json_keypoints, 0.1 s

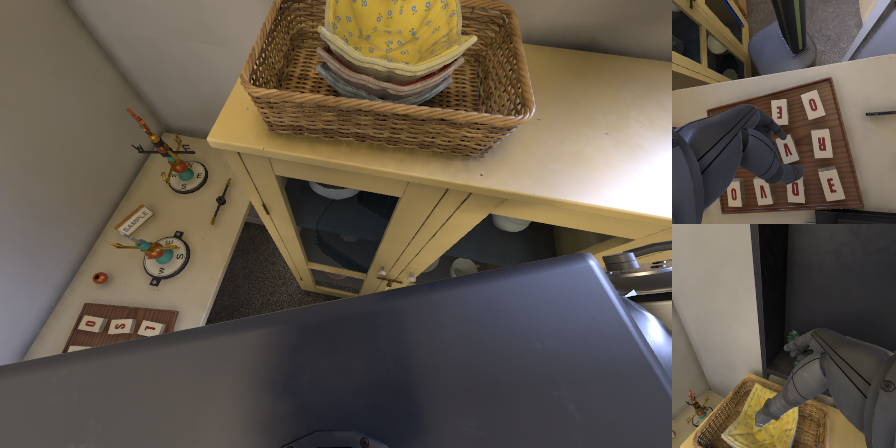R 395 -188 814, 31 59 -74, 94 -30 16, 81, tips 13 -10 103, 18 89 104, 3 90 105, -11 90 102, -24 88 86. L 100 545 105, -20 61 -77, -13 76 64, 27, tips 13 -12 104, 13 -66 105, 6 -37 62, -8 -34 56, -18 -33 49. Base. Camera 110 -10 754, 41 -8 -91, -19 -98 0
{"right": {"points": [357.5, -258.7, 903.6, 347.4, -172.8, 806.3, 442.1, -202.7, 822.2], "thumb": [12.6, -10.4, 103.3], "index": [17.7, 89.0, 104.3], "middle": [3.3, 89.6, 105.3], "ring": [-10.5, 89.9, 102.2], "little": [-23.7, 87.9, 85.8]}, "left": {"points": [124.5, 471.5, 196.5, 97.4, 562.6, 119.5, 103.3, 527.2, 89.7], "thumb": [12.6, -12.3, 104.5], "index": [12.7, -66.2, 105.1], "middle": [5.6, -37.0, 62.2], "ring": [-8.4, -33.7, 55.6], "little": [-18.2, -33.2, 49.4]}, "base": [0.0, 0.0, 0.000]}

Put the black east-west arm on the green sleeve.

{"right": {"points": [357.5, -258.8, 903.7, 347.5, -172.8, 806.5, 442.2, -202.8, 822.3]}, "left": {"points": [52.9, 482.5, 189.8, 49.6, 575.6, 110.7, 33.8, 541.1, 84.3], "thumb": [12.8, -12.7, 104.5], "index": [12.7, -66.3, 105.1], "middle": [5.7, -37.0, 62.3], "ring": [-8.5, -34.0, 54.9], "little": [-18.0, -33.3, 49.5]}}
